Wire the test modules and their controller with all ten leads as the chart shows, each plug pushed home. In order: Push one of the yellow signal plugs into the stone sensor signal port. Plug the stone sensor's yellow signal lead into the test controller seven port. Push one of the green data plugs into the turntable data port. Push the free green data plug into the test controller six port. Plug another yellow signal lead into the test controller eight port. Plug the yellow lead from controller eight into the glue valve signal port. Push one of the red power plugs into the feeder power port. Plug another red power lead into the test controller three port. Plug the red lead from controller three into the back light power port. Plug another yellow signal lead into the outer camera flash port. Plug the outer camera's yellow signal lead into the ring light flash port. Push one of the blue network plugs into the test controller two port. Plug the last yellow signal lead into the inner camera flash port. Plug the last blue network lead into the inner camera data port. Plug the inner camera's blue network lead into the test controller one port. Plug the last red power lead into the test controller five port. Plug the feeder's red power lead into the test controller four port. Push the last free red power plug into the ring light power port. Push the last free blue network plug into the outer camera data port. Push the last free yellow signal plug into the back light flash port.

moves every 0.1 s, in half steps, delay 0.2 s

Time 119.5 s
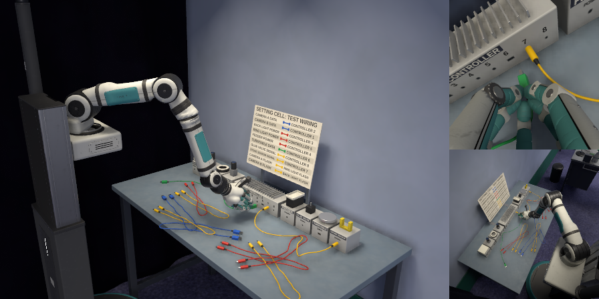C520 R526718668563567539454573450007t500488648i512496648m508510648r494509647l489496647e446583647

hold
R496498501m498498499
hold
R497498503
hold
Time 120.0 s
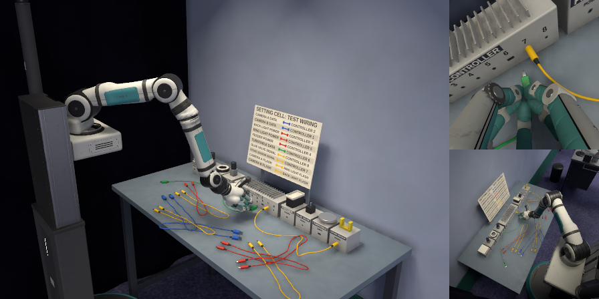C520 R526718668563567539454573450008t500488647i512496647m507510647r493509647l489496648e446583647

hold
hold
R498492501495494510500
R499486502489490520500
R501484504481490520500r501499499
R499490504475492520500
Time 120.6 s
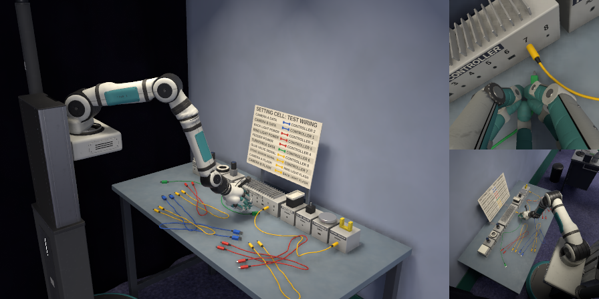C520 R526718668561569540453571448007t500488647i512496647m507510648r493509647l489496648e446582648

R498492507472492519500
R500492506470494513500
R499494504473496506500
R500496506476498503500
R498498507475498501500
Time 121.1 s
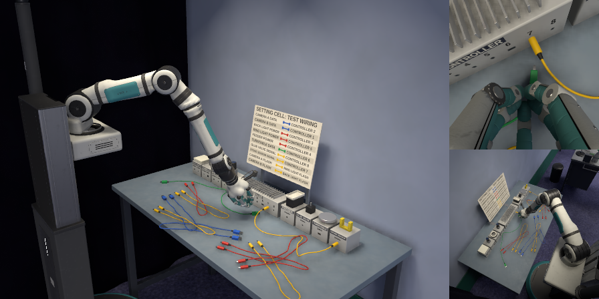C520 R526716669545585527447550431008t500488647i512496647m507510648r493510647l489496648e445576654

R497498505475498501500
R497496505480498498500
R499496502486500496500
hold
R496500499498500499500
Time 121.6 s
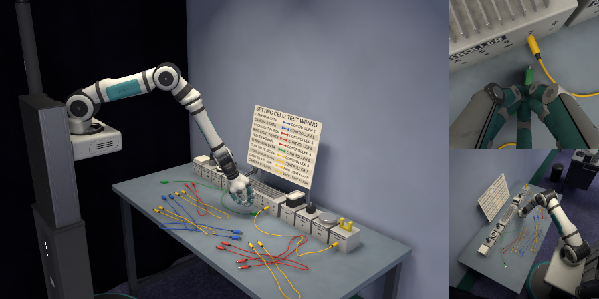C520 R527716670544589509448533421008t500488647i512496647m507510648r493510647l489496648e444574661

hold
hold
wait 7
R494500500496500499500
R494500500493500498500
R498498501493500496500
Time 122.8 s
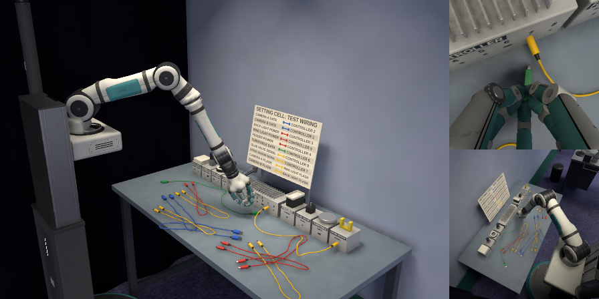C520 R527716670544589506449531420008t500488647i512496647m507510648r493510647l489496648e444574662

R501496502492500494500
R499496502492500494500
R496498501492500494500
R496498499493500496500
R496498499493500496500
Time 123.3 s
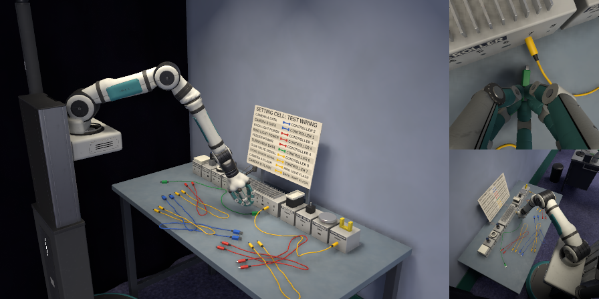C520 R527716670546589500449526418008t500488647i512496647m507510648r493510647l489496648e444574665

R496498499493500496500
R496498501493500496500
R496498501491502497500
R496498501491500497500
R496500501491500498500
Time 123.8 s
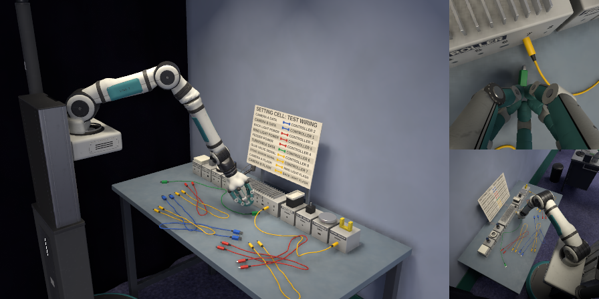C520 R527716670549587493450522416008t500488647i512496647m507510648r493510647l489496648e444574667

R496500499491500492500
R496500501492496486500
R497502503490494480500
R499502504489494478500
R499502504493492477500
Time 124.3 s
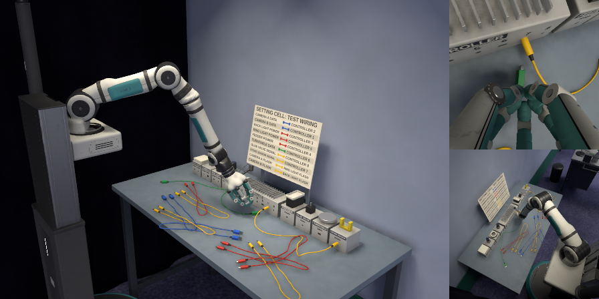C520 R526716670554583487452518414008t500488647i512496647m507510648r493510647l489496648e443575670

R502506506503490476500
R504512505513488473500
R506514507517488472500
R507520510518488478500
R509520510518490484500
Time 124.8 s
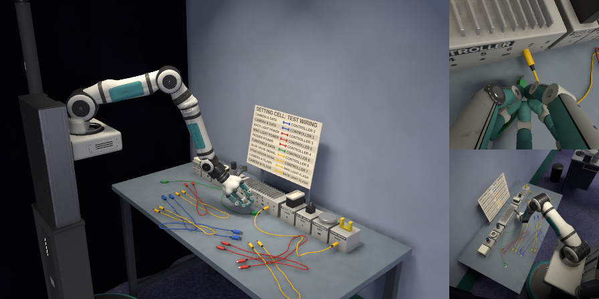C520 R528718672572569491463526411008t500488647i512496647m507510648r493510647l489496648e445580671

R506510505
R501502502503498497500
hold
hold
Rt500500499i500500499m500500499r499500499l499500499
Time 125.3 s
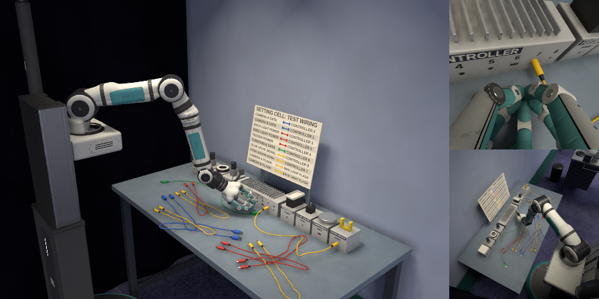C520 R530721674580560503473540412008t500488647i512496647m507510648r493510647l489496648e447587668

Rt500496499i503499499m502503499r497503499l496499499
Rt500493499i507498499m504506499r496506499l493498499
Rt500490500i509497500m506508500r494508500l491497500
Rt500489500i511496500m507509500r493509500l489496500
Rt500489500i511496500m507510500r493510500l488496500
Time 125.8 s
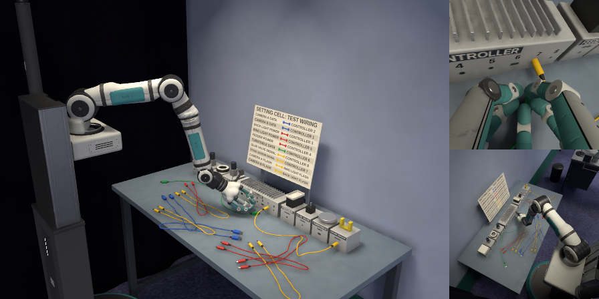C520 R530722674580560503473540412017t500483646i515495646m510513646r491513646l485495646e447588668

Ri509497500
hold
hold
hold
R496494499
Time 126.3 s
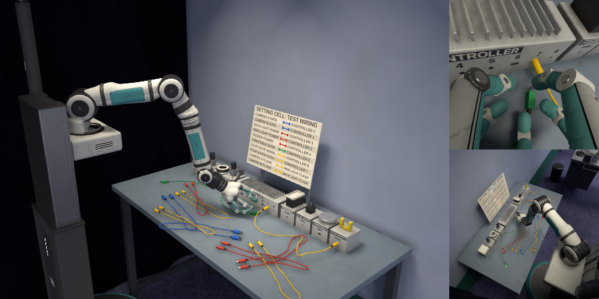C520 R530722674580560503473540412043t500470646i528491646m517524646r483524646l472491646e447588668

R492482494
R484466488t500502500i499501500m499499500r500499500l501501500
R472450477t500505500i495502500m497496500r502497500l505502500
R462446470t500509500i492503500m495493500r504494500l508503500
R464456471t500505500i490503500m494492500r506492500l510503500
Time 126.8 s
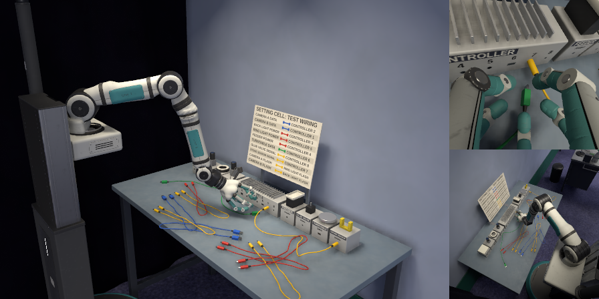C520 R528717673580560503473540412042t500471647i528491646m517524646r483524646l472491646e446584667

R473472479t500505500i495501500m497496500r502497500l505501500
R486486488t500504500i495501500m498497500r503497500l504501500
Rt500502499i497501499m498498499r501498499l503501499
Rt500505497i492503496m495493496r505494497l508503496
Rt500501500i499501500m499499500r501499500l501500500
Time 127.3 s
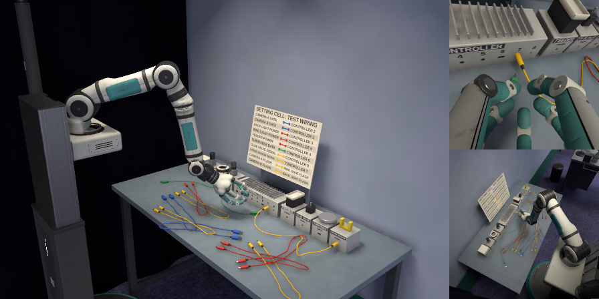C520 R521709667580560503473540412024t500480647i519494647m512516647r488517646l481494647e444573663

Rt500501500i498501499m499498499r501499499l502501499 B499501500
Rt500503499i495502498m497496498r503496498l505502498 B495508500
Rt500499501i502499501m501502501r499501501l498499501 B488519500
Rt500500501i500500501m500500501r499501500l499500500 B481529500
Rt500498501i505498502m503504502r498502502l496498502 B477536500
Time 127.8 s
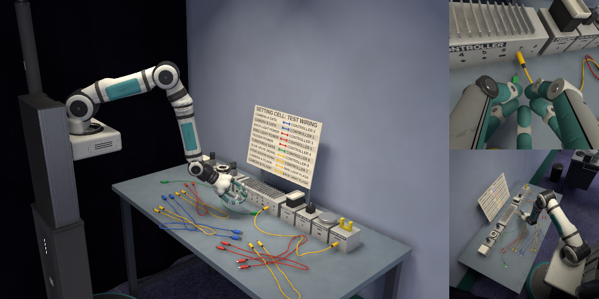C520 R519710668580560503473540413014t500484645i513496644m508511644r491513644l487496644e442573664

Rt500499501r499501502 B475538500
B478535500
Rl499500501 B483526500
B491514500
hold
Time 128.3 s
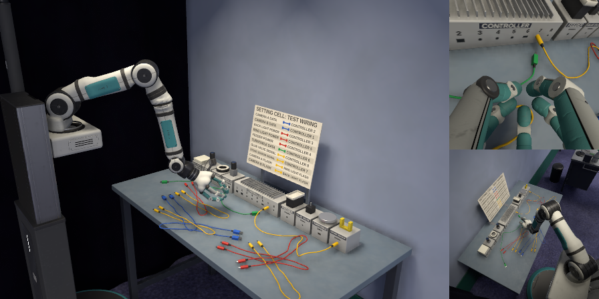C520 R498708675580560503473540412021t500482647i518494646m511515646r489515647l483494646e422573670

hold
hold
hold
hold
hold
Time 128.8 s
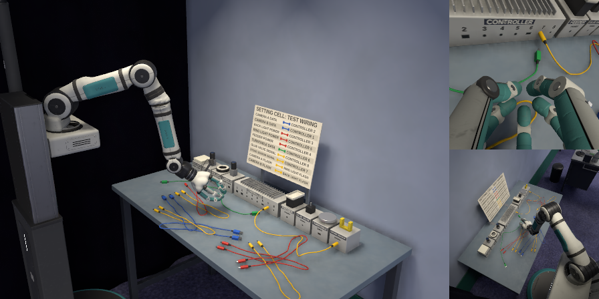C520 R496709675580560503473540412021t500482647i518494646m511515646r489515647l483494647e419573672

hold
R499498498498502501500
R501496498493508504500
R503494497486516510500
R505494496486522517500
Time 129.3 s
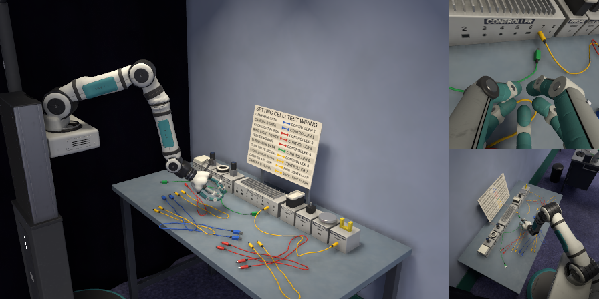C520 R496709675579561501472539412021t500482647i518494646m511515646r489515647l483494647e418573672

R507496494489526520500
R508498491491528519500
R508498491499526519500
R510498491508526519500
R511498488514526519500
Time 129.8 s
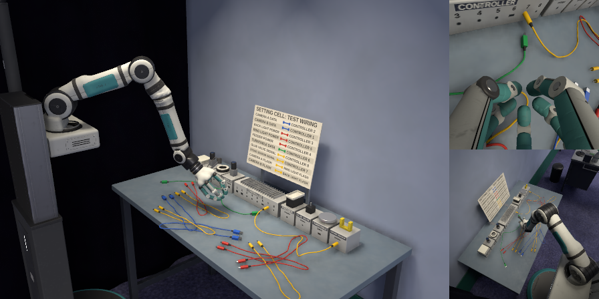C520 R498709673567571479449524418021t500482647i518494646m511515646r489515647l483494647e417570679

R509498489518524518500
R509498489523522514500
R509500487526522511500
R509500487528520508500
R507500489526518505500
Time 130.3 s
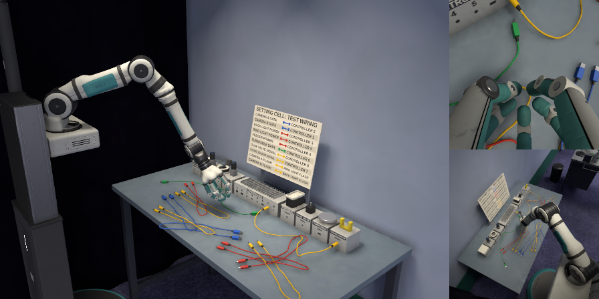C520 R501709671551584479429527435021t500482647i518494646m511515646r489515647l483494647e416570677

R505500490524516503500
R502500491523514501500
R503500491523514499500
R504500493520510498500
R503500495516506497500
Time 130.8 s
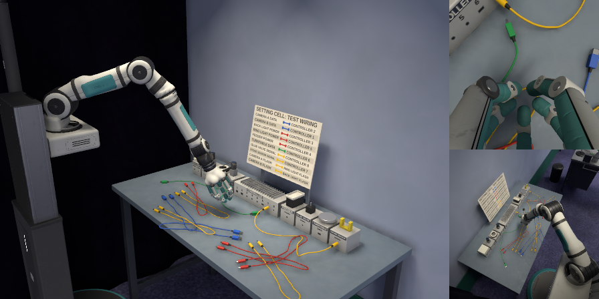C520 R503710668545589492419537454021t500482647i518494646m511515646r489515647l483494647e417570671

R498498499510504497500
hold
hold
hold
R498498499
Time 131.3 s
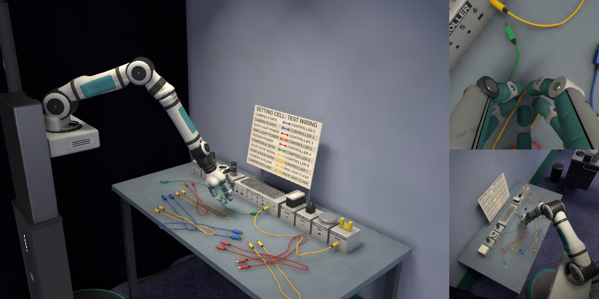C520 R503710668546589498418542462021t500482647i518494646m511515646r489515647l483494647e417570667

hold
hold
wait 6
R498498499502500499500
hold
hold
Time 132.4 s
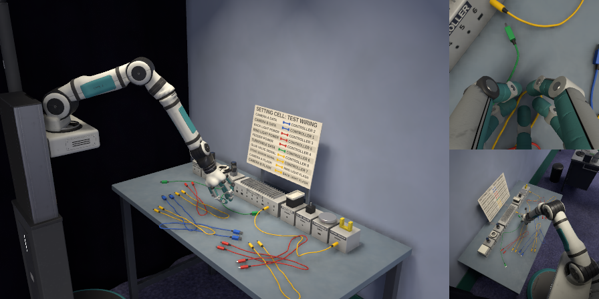C520 R504710668546589498418542462021t500482647i518494646m511515646r489515647l483494647e417570667

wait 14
R496500499504502499500
R498500499510504497500
R499498496511504495500
R501498496510506493500
R499498496510506491500
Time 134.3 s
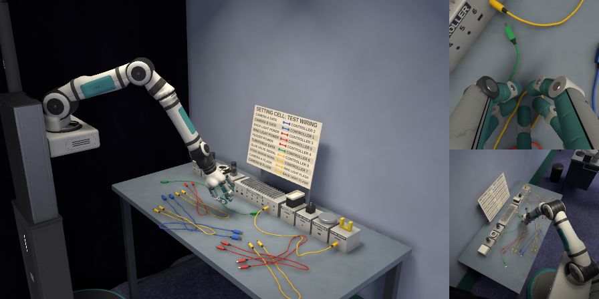C520 R504711667547588501418544465021t500482647i518494646m511515646r489515647l483494647e418570666

R497500497510506491500
R499498496510506491500
R497498497512506492500
R498498499513506494500
R499500498510506493500
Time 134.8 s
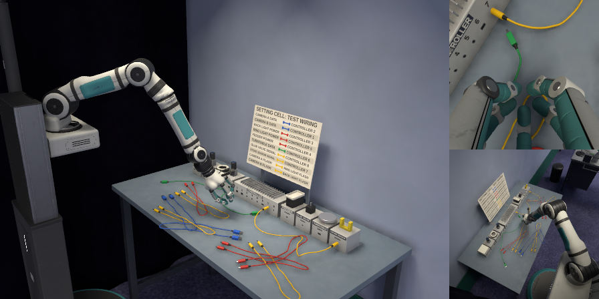C520 R504711667552585507419552474021t500482647i518494646m511515646r489515647l483494647e418571663

R499500498509506489500
R497500497507508489500
hold
hold
hold
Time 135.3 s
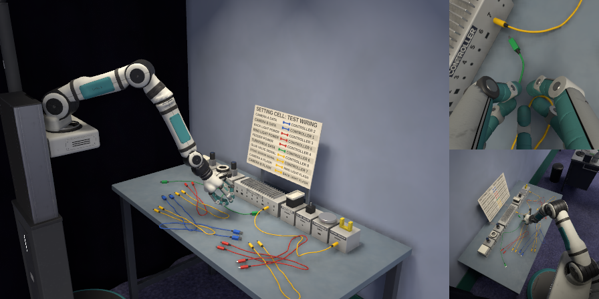C520 R505711666559580511422560484021t500482647i518494646m511515646r489515647l483494647e418572661

R519504501502492499500t500498500i501500501m501501501r499501500l498499500
R540512502502486499500
R551520502500484500500i501500500m501501500
R552522501500484500500
R552524501499484498500
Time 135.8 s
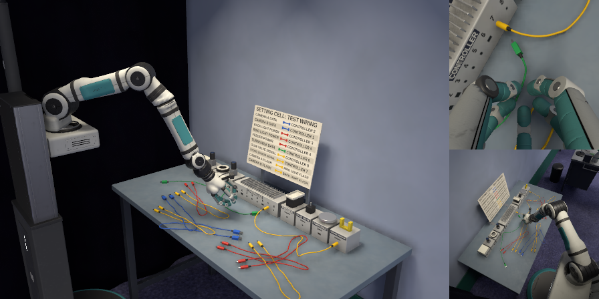C520 R509712666559579515423561481023t500480647i519494647m511516647r488516647l482494647e419575660

R546524501499484498500
R536526502500486500500
R526532505500490500500
R520540513
R512536513
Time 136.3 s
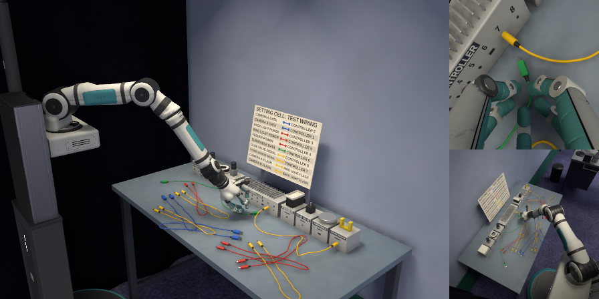C520 R522720667557579523427561470024t500480647i519494646m512516646r488516647l481494647e422591658

R504526507
R500514500
R498508499
R498508501r500503501
Rm501503502r500504501
